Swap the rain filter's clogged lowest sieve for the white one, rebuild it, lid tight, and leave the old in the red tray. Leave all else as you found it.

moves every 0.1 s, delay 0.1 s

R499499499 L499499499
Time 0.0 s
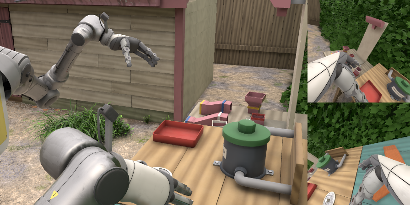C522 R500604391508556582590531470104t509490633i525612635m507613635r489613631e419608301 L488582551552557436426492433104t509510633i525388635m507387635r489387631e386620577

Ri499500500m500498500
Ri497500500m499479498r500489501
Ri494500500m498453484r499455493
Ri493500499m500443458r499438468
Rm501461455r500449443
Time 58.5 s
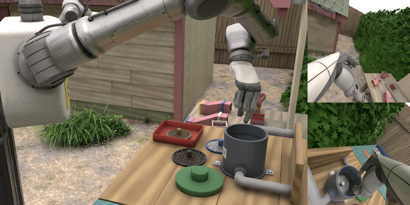C522 R560602476488599495507496400018t515527634i517575636m507547579r489544571e526516440 L456570653576557468466492406104t509510633i525388635m507387635r489387631e354608628

R485519542502500500500
R487528537
R489536531502500500500
R491541524502500500500e505526527
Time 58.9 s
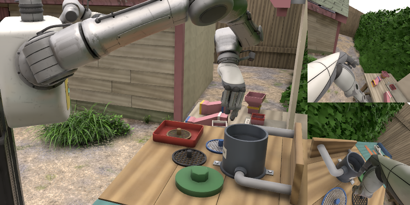C522 R555614495488599497507498400018t515527634i517575636m507547580r489544571e529525454 L456570653576557468466492406104t509510633i525388635m507387635r489387631e354608628

R493541517502500500500
R496532510
R498523503
R499511499501500499500
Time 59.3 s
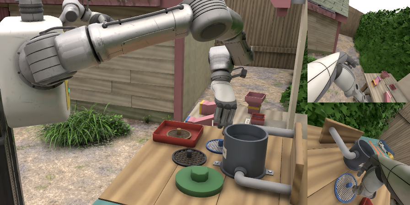C522 R553627501487599498507499400018t515527634i517575636m507547580r489544571e530534460 L457570653576557468466492406104t509510633i525388635m507387635r489387631e354608628

R499505499
hold
hold
hold
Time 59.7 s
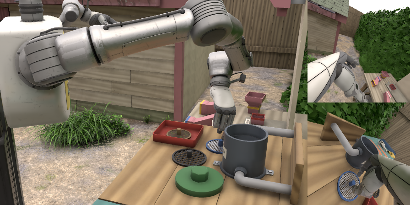C522 R553629501488599499507499400018t515527634i517575636m507547580r489544571e530535461 L456570653576557468466492406104t509510633i525388635m507387635r489387631e354608628

R499507499t501503500i500496500
R499514499501500500500t501505500i500494500
R499517499i500494500
R499515498t501504500i500494500
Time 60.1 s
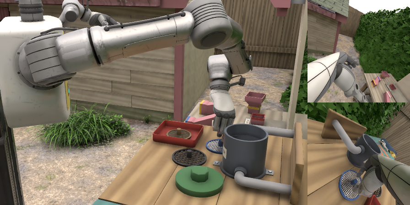C522 R553635501488599499507500400010t515532634i517569636m507547580r489544571e531538461 L457570653576557468466492406104t509510633i525388635m507387635r489387631e354608628

R499509498t500503500i500494500
Rt501504500i501494500
Rt501504500i501494500
R499499499t500500499i500498499
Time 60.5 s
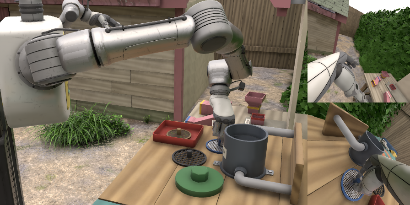C522 R553636501488599499507500400005t516534634i517563636m507547580r489544571e531539461 L456570653576557468466492406104t509510633i525388635m507387635r489387631e354608628

R499497499t500506498i501492497m500500499r500500499
R499486499t501513496i502486495m500500497r500500497
R499472499t502518495i503484494m500500496
R500456499t502517495r500500497
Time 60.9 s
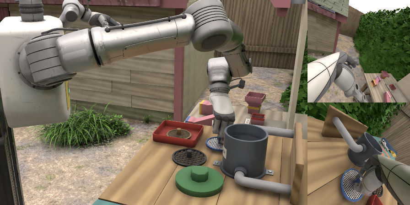C522 R553631501488599499507500400003t516535634i517561635m507547577r489544569e531536460 L457570653576557468466492406104t509510633i525388635m507387635r489387631e354608628

R500446498t502517495i503484494m500500497r500500497
R500442496t501517495m500500497r500500497e491465491
R502444491t501517495m500500497r500500497e491467489
R506450479t502517495m500500497r500501497e492471480
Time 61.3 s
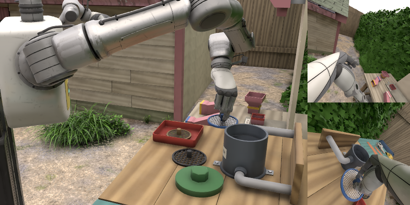C522 R553608500488599500507500400003t516535634i518562636m507547573r489544565e527521455 L456570653576557468466492406104t509510633i525388635m507387635r489387631e354608628

R511460465t502516495m500500497r500501497e493476469
R514475454t502516495m500500497r500501497
R516489448t502516495m500500497r500501498
R517502447t502516495m500501498
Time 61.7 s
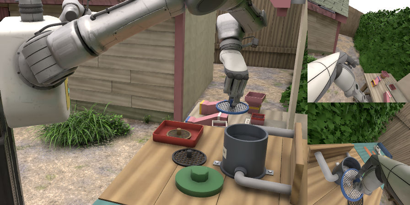C522 R559597482488599500507501400003t516535634i518562636m507547569r489545561e524514439 L456570653576557468466492406104t509510633i525388635m507387635r489387631e354608628

R516511451t502516495m500501498r499502499
R510516465
R505518481
R501512493
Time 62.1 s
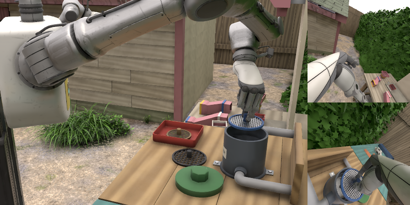C522 R563603467488599500507501400004t516535634i518562636m507548568r488547560e524516429 L457570653576557468466492406104t509510633i525388635m507387635r489387631e354608628

R500505498
R499501500
R499501499
hold
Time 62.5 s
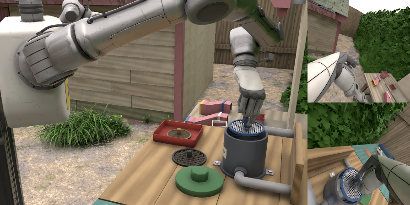C522 R563605467488599499507500400004t516535634i518562636m507548568r488547560e525517429 L456570653576557468466492406104t509510633i525388635m507387635r489387631e354608628

hold
hold
R499509499499500501500
R499520499497500501500e506511512
R500526499498500501500e507513512
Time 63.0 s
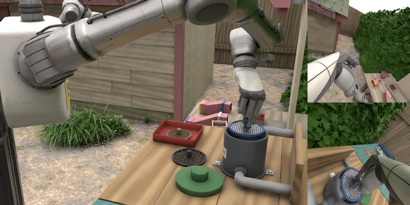C522 R563609467487599498507498400004t516535634i518562636m507548568r488547560e526520431 L456570653576557468466492406104t509510633i525388635m507387635r489387631e354608628

R500525499
R499522498
R499521498
R499518499
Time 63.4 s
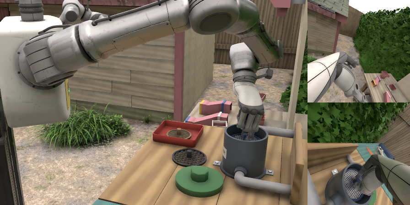C522 R563619467486599497507498400004t516535634i518562636m507548568r488547560e528525433 L457570653576557468466492406104t509510633i525388635m507387635r489387631e354608628

R499515499
R499508499
hold
hold
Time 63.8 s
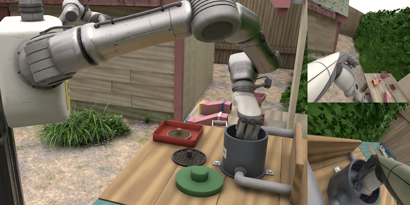C522 R563623467486599497507498400004t516535634i518562636m507548568r488547560e529527434 L457570653576557468466492406104t509510633i525388635m507387635r489387631e354608628

hold
R500500499t502509497i501492497
Rt500499500i500499500
R500501499i500501500
hold
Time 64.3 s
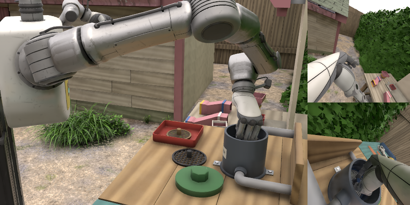C522 R563623467487599497507498400006t516534634i518563636m507548568r488547560e529528434 L457570653576557468466492406104t509510633i525388635m507387635r489387631e354608628

Rt500499500i500501500
R499498498
R499489498t499495500i499505500m500500501
R499479499t499493500i499510500m500500502r500498505
R499471499m500499508r500499505
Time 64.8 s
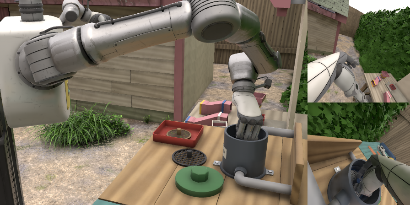C522 R563619467487599497507498400014t515529634i517569636m507548569r488546561e528525433 L457570653576557468466492406104t509510633i525388635m507387635r489387631e354608628

R499468499t500498500i499505500m500499505r501499506
R499468499m499500507r501499505
R498470499m499501504r500499505
R493475501r500498504
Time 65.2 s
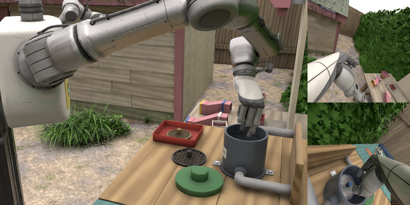C522 R563608467487599497507498400018t515527634i517574636m507547576r489545568e525518430 L456570653576557468466492406104t509510633i525388635m507387635r489387631e354608628

R485482505m500500502r500499502e494487502
R471494510
R458505515m500500502
R454515516501500500500m500500502
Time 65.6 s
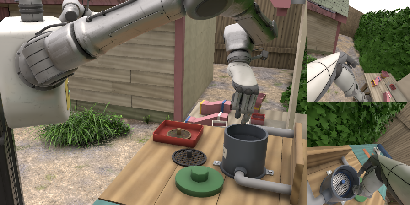C522 R552603472487599497507498400018t515527634i517574636m507547579r489543571e523514431 L456570653576557468466492406104t509510633i525388635m507387635r489387631e354608628

R454523516
R457529515
R460532514e508513521
R464536512501500500500
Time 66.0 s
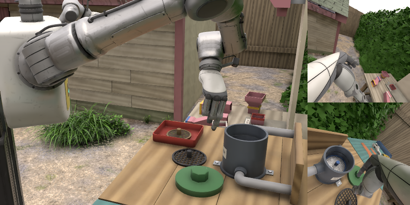C522 R535614479488599498507499400018t515527634i517574636m507547580r489543571e526518437 L457570653576557468466492406104t509510633i525388635m507387635r489387631e354608628

R469538510
R480532506
R490523502
R496512500
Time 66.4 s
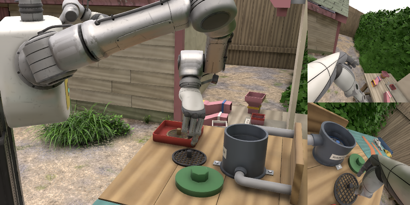C522 R526627483488599498507499400018t515527634i517574636m507547580r489543571e529526444 L457570653576557468466492406104t509510633i525388635m507387635r489387631e354608628

R498505499501500500500
hold
hold
R500499499
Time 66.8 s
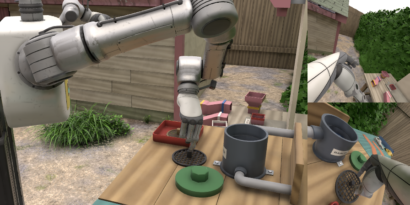C522 R525629483488599499507500400018t515527634i517574636m507547580r489543571e530527444 L456570653576557468466492406104t509510633i525388635m507387635r489387631e354608628

hold
R500501499t500502500i499496499
R499507499t501505500i500493499
R499514499i500494500
R500517499t501504500i501496500
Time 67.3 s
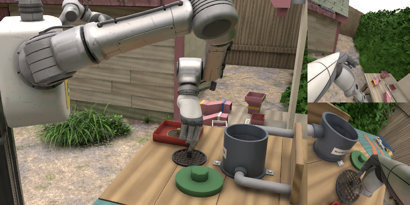C522 R526633483488599499507500400010t515531634i516568636m507547580r489543571e530529445 L456570653576557468466492406104t509510633i525388635m507387635r489387631e354608628

R500516499t501504500i501495500
R499509499i500495500
Rt501504500i500495500
Rt501504500i500499500
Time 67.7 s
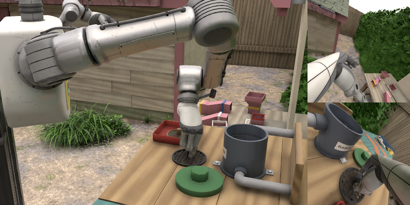C522 R526637483488599499507500400005t516534634i517564636m507547580r489543571e531532446 L457570653576557468466492406104t509510633i525388635m507387635r489387631e354608628

Rt500505499i501494498m500500499
R500498499t501511496i502488495m500500496r500500497
R501486498t501516494i503483493
R502471498t501516494m500500497r500500497e494479493
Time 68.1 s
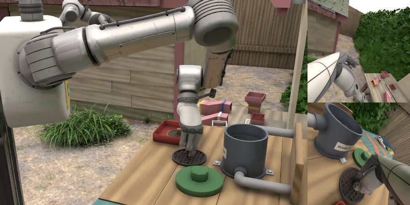C522 R526633483488599499507500400003t516535634i518562635m507548577r489544568e531531445 L457570653576557468466492406104t509510633i525388635m507387635r489387631e354608628

R505457497t501517495m500500497r500500497e491470488
R508448495t501516495i502485495m500500497r500500497e488466484
R512443494t501516495m500500497r500500497
R516445492t501516495m500500497r500501497
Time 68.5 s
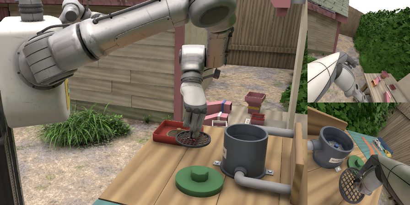C522 R530611481488599499507500400003t516536634i517562635m507548573r489544564e526517438 L456570653576557468466492406104t509510633i525388635m507387635r489387631e354608628

R525451489t501516495m500500497r500501497
R535460486t501516495m500500497r500501497
R545474482t501516495m500500497r500501498
R550488479t501516495i503484494m500500497
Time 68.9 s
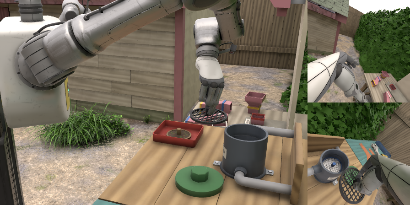C522 R546597474488599499507500400003t516536634i517562635m507548569r489545561e521510430 L456570653576557468466492406104t509510633i525388635m507387635r489387631e354608628

R551501479t501516495m500501498r500502499e504508496
R548511481t501516495e506512501
R534517486500500499500t501516495
R518519492t501516495
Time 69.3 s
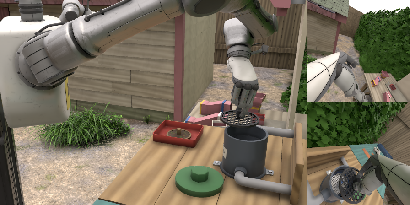C522 R562600468487599499507500400004t516536634i518562635m507549568r489547560e523515429 L457570653576557468466492406104t509510633i525388635m507387635r489387631e354609628

R506514496t501516495
Rt501516495
R499502498t501516495
R499501499t501516495
